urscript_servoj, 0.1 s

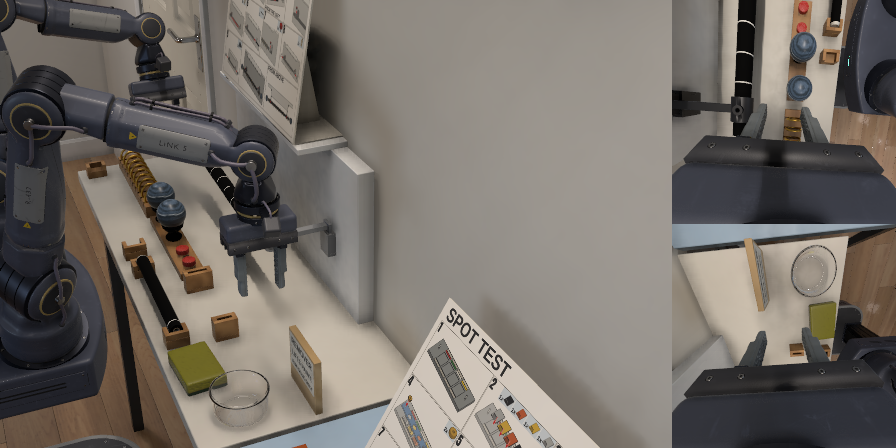R joints -31 11 -58 90 -9 76 -114, 391 -406 181, -1 0 -100, -100 -1 1, 50. L joints -29 5 -36 99 6 76 82, 390 230 189, 1 -38 -92, -100 0 0, 48. Torso joints 406. Base. Camera 32 -1609 954, 33 82 -47, 92 -38 -2
servoj([-0.5395, 0.1909, -1.0037, 1.5628, -0.1592, 1.3323, -1.9983]) # right
rq_move(138) # right
servoj([-0.5143, 0.0933, -0.6361, 1.7345, 0.0984, 1.3310, 1.4305]) # left
rq_move(144) # left
set_torso([0.406])
set_base([0.000, 0.000, 0.0000])

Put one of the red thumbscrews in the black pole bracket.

servoj([-0.5364, 0.1945, -1.0031, 1.5610, -0.1561, 1.3312, -2.0005]) # right
servoj([-0.6582, 0.0677, -0.5323, 1.8710, -0.0214, 1.2167, 1.7090]) # left
rq_move(153) # left
set_base([0.000, 0.000, -0.0001])
